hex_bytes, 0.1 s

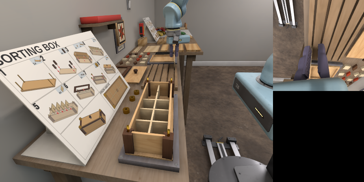R 168 194 757, -1 100 0, -99 -1 -13, 15. Base. Camera 297, -3 46 89, 100 7 0

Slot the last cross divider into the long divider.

6E87A67FC7FD7FE8FECAA800800800
